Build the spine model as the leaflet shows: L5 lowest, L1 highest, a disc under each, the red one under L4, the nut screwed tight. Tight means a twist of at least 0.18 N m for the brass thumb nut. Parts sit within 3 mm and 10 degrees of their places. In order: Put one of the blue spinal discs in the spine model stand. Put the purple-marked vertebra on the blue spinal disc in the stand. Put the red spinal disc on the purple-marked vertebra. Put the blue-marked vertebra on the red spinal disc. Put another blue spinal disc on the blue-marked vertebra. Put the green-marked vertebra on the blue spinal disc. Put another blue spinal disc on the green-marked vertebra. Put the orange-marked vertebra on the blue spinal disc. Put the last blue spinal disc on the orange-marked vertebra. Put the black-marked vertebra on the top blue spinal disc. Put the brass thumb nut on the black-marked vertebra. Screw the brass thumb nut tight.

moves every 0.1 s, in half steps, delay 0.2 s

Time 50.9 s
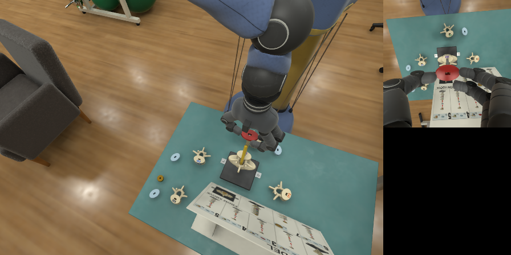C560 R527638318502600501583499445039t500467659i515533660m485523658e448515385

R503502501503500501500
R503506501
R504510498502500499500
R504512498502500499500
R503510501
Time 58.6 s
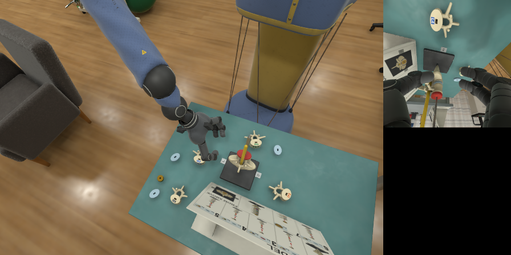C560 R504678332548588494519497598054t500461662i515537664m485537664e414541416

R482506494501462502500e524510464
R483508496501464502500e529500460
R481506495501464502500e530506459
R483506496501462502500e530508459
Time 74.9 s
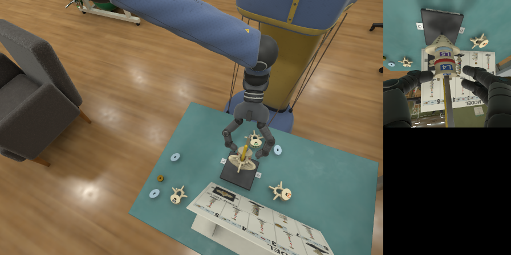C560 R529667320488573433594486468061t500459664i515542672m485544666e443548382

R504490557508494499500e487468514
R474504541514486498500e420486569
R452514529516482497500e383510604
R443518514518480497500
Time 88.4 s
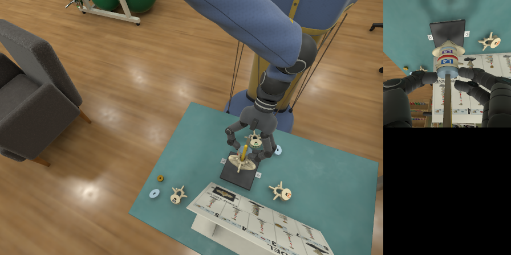C560 R527666318473587458583498444037t500469658i515531659m485526659e466524370

Rt500497500i500502500m500502500
R503498501t500496501i500503502m500504500
R505488507t500495502i500504504m500505500
R511478515t500495504i500505506m500508504
R515468524i500502502
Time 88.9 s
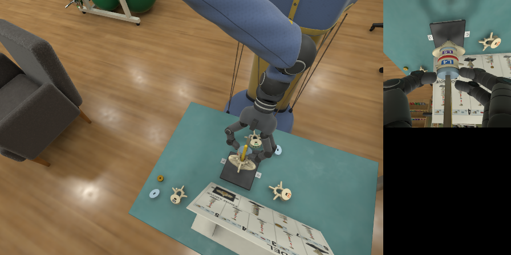C560 R527666318473587458583498444041t500467658i515533660m485528659e466524370

R519464535e506470504
R530468555502498499500m500502501e513472501
R539474571502494499500t500500499e519476498
R534482566503480501500t500500499
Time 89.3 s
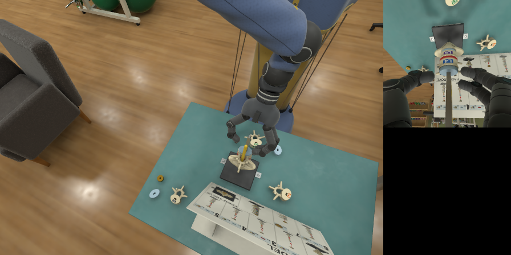C560 R529661323474587457583498444052t500462662i515537664m485535663e467519371

R526492550504468500500
R517500534506464498500
R512504523506462498500
R510504518506460498500
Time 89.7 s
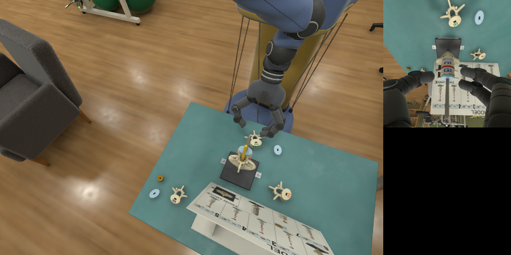C560 R535657336479587456590499456052t500462661i515537664m485536663e468516372

R508504514506460498500t500500501e422520546
R510504513506462498500e426524545
R510504513506462498500e428526546
R509504511506460499500
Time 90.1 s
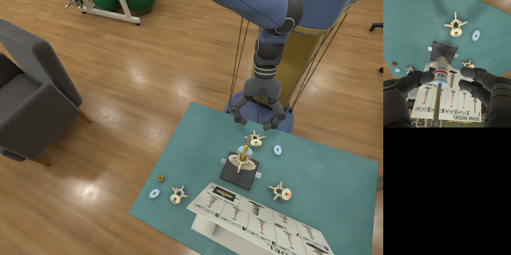C560 R537658340493589455599499483052t500462661i515537664m485536663e454519379

R509504511506460499500
R509504511506462500500
R509504511506462499500
R510504513504462500500
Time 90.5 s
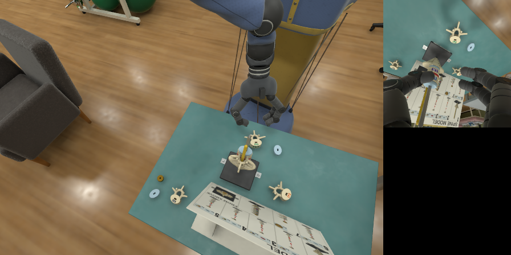C560 R539660343505591459599499512052t500462662i515537664m485536663e443523387

R510504513504462500500e465516530
R508504509504462500500e470510528
R510504509504460500500e475510524
R508506509505460502500e483512516
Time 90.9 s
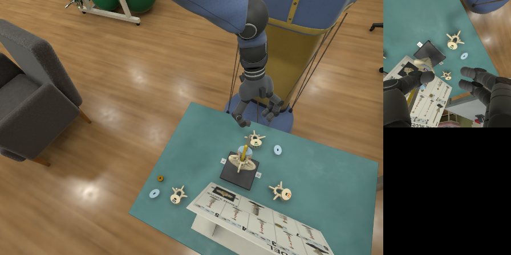C560 R541661346515593465592499539052t500462662i515537664m485536663e435526393

R508506508505462502500e488506512
R507508506505462502500
R507506506503462503500
R508506508503462503500
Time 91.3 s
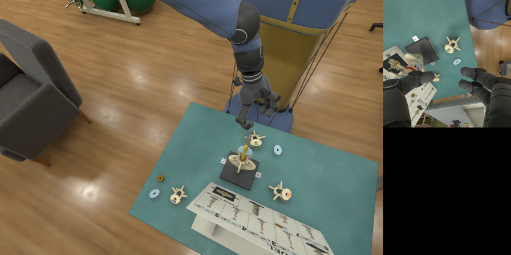C560 R543663348523594474577499564052t500462662i515537664m485536663e432527395

R509508505504462505500
R508508503502462506500e514494487
R508506503502464504500e513490490
R504502500501478502500
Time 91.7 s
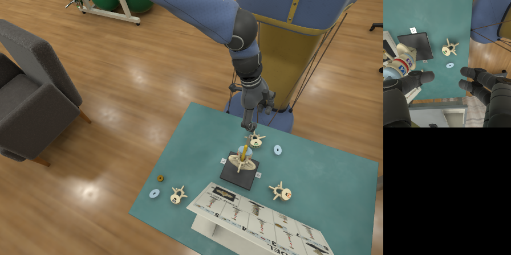C560 R544664349526595484556499583052t500462662i515537664m485536663e433527395

R503500501
hold
hold
R507504501502484504500
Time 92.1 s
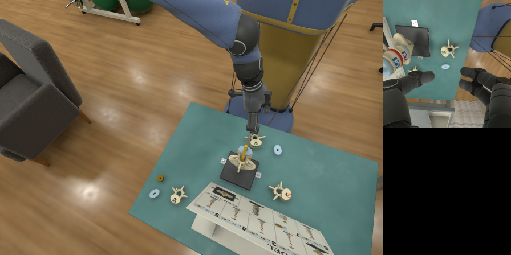C560 R544666350527596489541499591052t500462662i515537664m485536663e435526393

R509508501502468506500
R508510499502462506500
R504510500500462504500
R505510502500462504500e526490480
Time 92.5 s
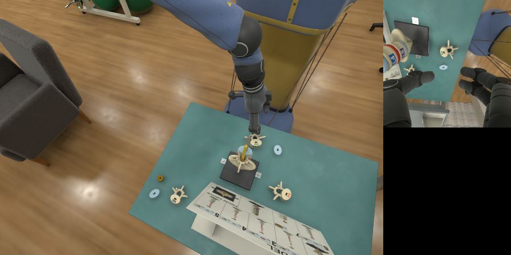C560 R545667350526596493530499595052t500462662i515537664m485536663e438525391

R504508500501462506500
R507508497501462506500
R507510497500462504500
R506512498500462504500
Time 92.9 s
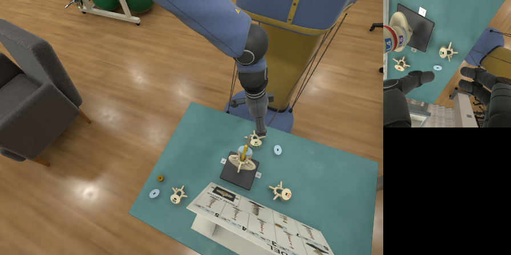C560 R545669350523597500502499600052t500462662i515537664m485536663e444523386

R504512498498462505500
R506512498498462505500e541486474
R505512496498462505500e543488473
R505512496498462505500e542488476
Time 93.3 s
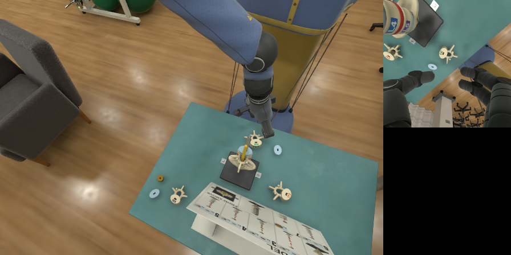C560 R546672350519598506473500596052t500462662i515537664m485536663e451521381

R505512496496462506500e538492477
R504512494496462506500e538494477
R503512492498462505500e536496478
R504512494497462503500e538492482
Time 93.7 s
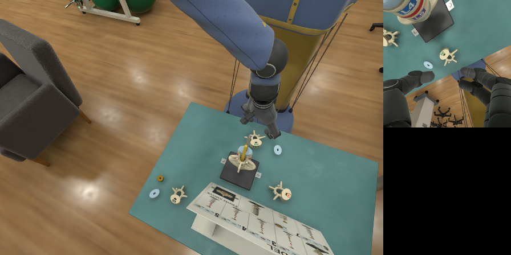C560 R546675349513599509447500585052t500462662i515537664m485536663e460518376

R505512496495462504500e536492483
R505512496495462504500e536494483
R504514494495462504500
R503514492494462502500e521508487
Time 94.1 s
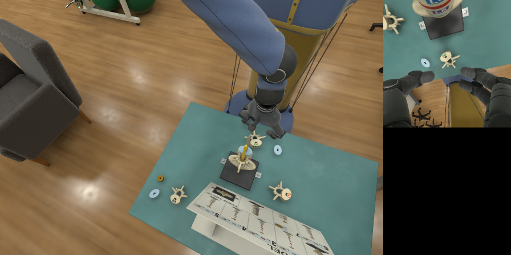C560 R546678347508599509425500566052t500462662i515537664m485536663e468516372

R502514495494462502500e497528493
R503514497494464502500e497528493
R503514497494464502500e507520491
R505514496494462502500e497528493
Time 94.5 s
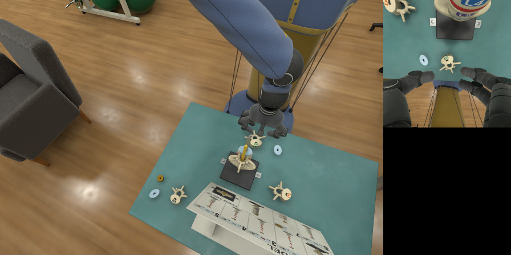C560 R547682346503600507409500542052t500462662i515537664m485536663e472518369

R503518497494462502500e491536495
R502524495494462501500
R502528495494462501500e495536493
R503538497496464500500e481558495
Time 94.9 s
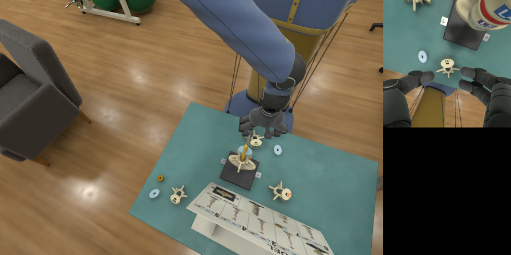C560 R547686345501600504401500515052t500462662i515537664m485536663e472524367

R503546497496470500500e473576498
R501544497496482500500e475576502
R503534501498492501500e481556502
R503516501
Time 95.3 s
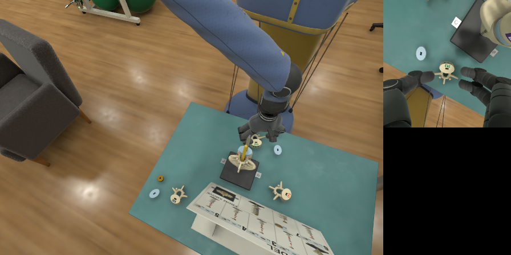C560 R547694343500600501401500489052t500462662i515537664m485536663e470534366

hold
hold
hold
hold
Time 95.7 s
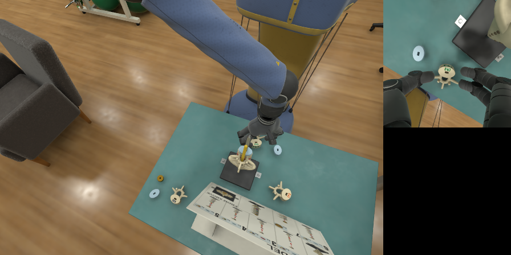C560 R547698343500600500401500485052t500462662i515537664m485536663e468541366

hold
R500500500
hold
hold
hold
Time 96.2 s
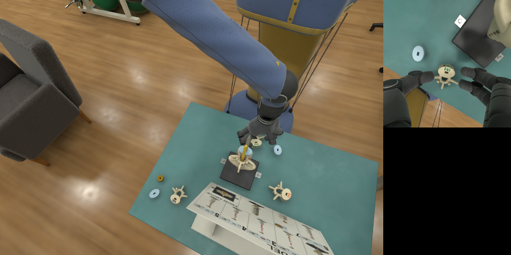C560 R547699343500600500401500485052t500462662i515537664m485536663e468541366

R503508503
R505520502
R506532504500498500500e492552501
R506540504e479574507
R502542506e484568504
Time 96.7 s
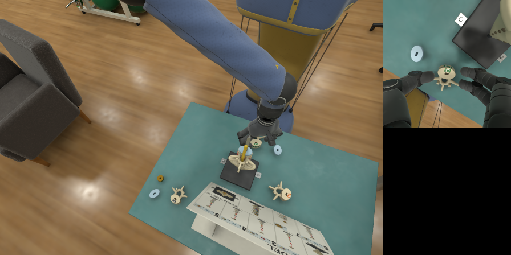C560 R547702343500600500401500485052t500462662i515537664m485536663e468543366

R501536502
R503530503
R504518500
R503508501
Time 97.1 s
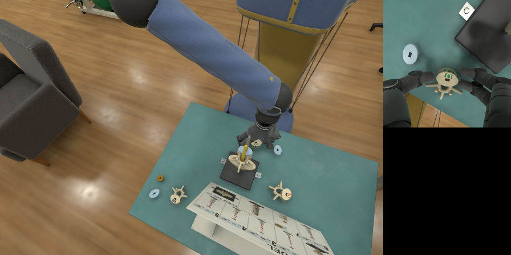C560 R547710344500600500401500485052t500462662i515537664m485536663e466555367

hold
hold
hold
R502502499t500509497i500492497m500492497
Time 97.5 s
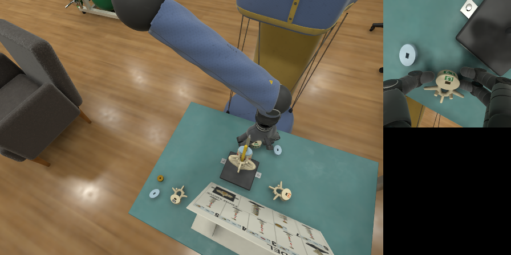C560 R547712344500600500401500485052t500462662i515537664m485536663e466558366

R502504499t500512497i500488497m500488497
Rt500510497i500489497
R503500501t500495501m500504500
Rt500495501i500499499m500496498
